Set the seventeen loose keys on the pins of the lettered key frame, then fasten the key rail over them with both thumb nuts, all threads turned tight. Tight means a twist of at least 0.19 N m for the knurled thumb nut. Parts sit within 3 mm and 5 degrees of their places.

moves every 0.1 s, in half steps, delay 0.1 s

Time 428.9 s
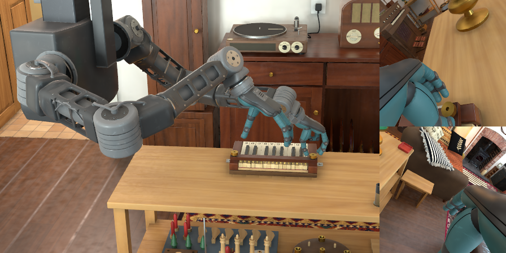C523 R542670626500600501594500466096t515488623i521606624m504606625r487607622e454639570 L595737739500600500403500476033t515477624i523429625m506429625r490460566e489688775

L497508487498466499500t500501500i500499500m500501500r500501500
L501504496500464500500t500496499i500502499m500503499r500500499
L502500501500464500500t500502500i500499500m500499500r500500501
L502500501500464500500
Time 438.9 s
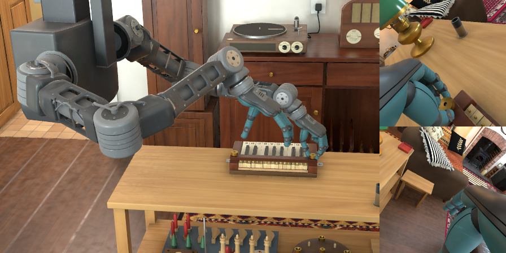C523 R542670627500600501594500466096t515488623i521606624m504606625r487607622e454639570 L595739740501600500410500543014t518467624i524435626m506440624r490457556e490682784

Lt491476490m500506498
hold
Lt493477490i497519493
L499500498t495489496i499509497m501503498
L499500496499504502500t501500500i500499500m501500500
L497500495499506502500t500502500i499497500m500498500
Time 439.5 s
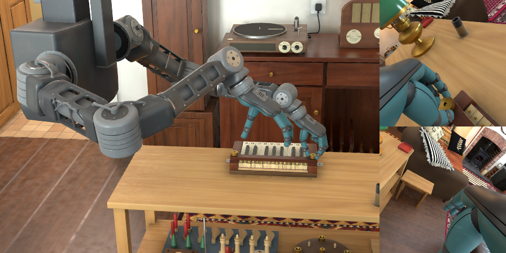C523 R542670627500600501594500466096t515488623i521606624m504606625r487607622e454639570 L595739740501600500410500543015t518467624i525434626m505440624r490457556e490682784

Lt500504500i499496500m500495500
Lt498509500i499493499m500489500r500501503
Lt497509500m501488500r500502506
Li500498499m501489500r500503507
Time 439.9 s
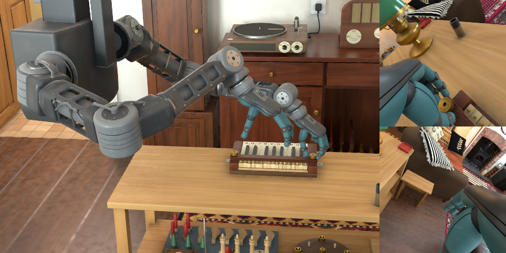C523 R542670627500600501594500466096t515488623i521606624m504606625r487607622e454639570 L594739740500600500411500545028t518474624i524428625m505432625r490458557e490682784

Li500501500m501496500r500502506
Lt499501501m500501501r500500505
hold
hold
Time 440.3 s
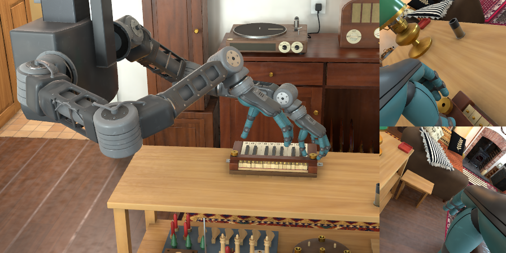C523 R542670627500600501594500466096t515488623i521606624m504606625r487607622e454639570 L594739740500600500411500545036t515479624i524428625m506427625r490460565e490682784

Lm500501500r500500501
hold
Lt500501500i500499500m500499500
L500486500t500502500i500498500m500498500
L500468500
L492444498
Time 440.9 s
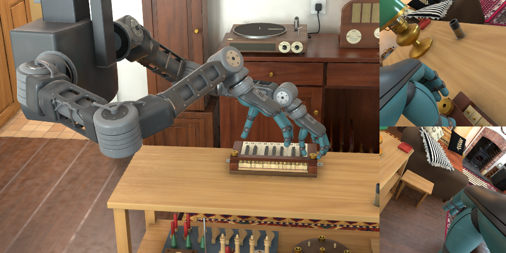C523 R542670626500600501594500466096t515488623i521606624m504606625r487607622e454639570 L594738740500600500411500545038t515480625i524427625m506427626r490460566e490682784

L477424494
L458412489
L442414484
L438418483
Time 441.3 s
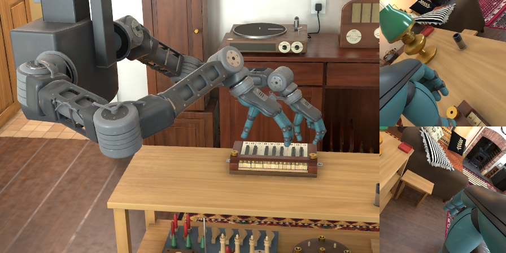C523 R542670627500600501594500466096t515488623i521606624m504606625r487607622e454639570 L588722738500600500411500545039t515480625i524426625m506426626r490460566e488678790

L438422483
L450434486
L463452490
L479474494
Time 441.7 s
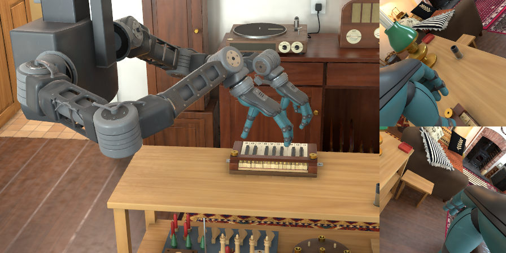C523 R542671627500600501594500466096t515488623i521606624m504606625r487607622e454639570 L577707735501600500411500545039t515480625i524426625m506426626r490460566e484673799

L490490497
hold
hold
hold
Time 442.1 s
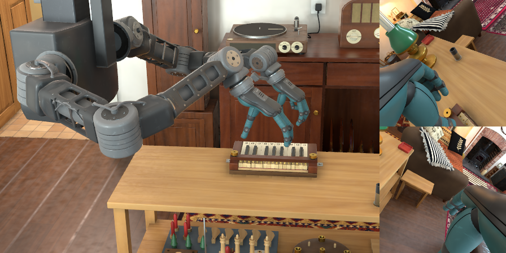C523 R542670626500600501594500466096t515488623i521606624m504606625r487607622e454639570 L575704734500600500411500545039t515480625i524426625m506426626r490460566e483672800

hold
hold
hold
hold
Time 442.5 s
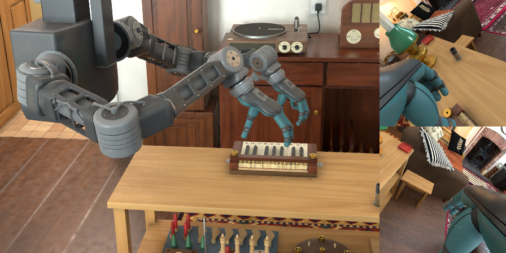C523 R542670626500600501594500466096t515488623i521606624m504606625r487607622e454639570 L575704734500600500411500545039t515480625i524426625m506426626r490460566e483672800

hold
hold
hold
hold
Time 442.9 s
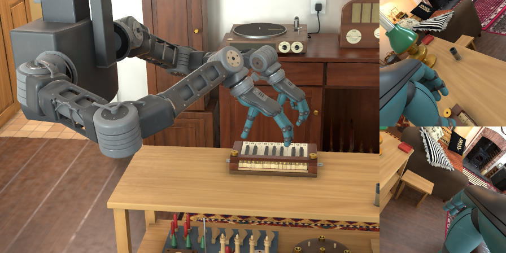C523 R542670626500600501594500466096t515488623i521606624m504606625r487607622e454639570 L575704734500600500411500545039t515480625i524426625m506426626r490460566e483672800

done
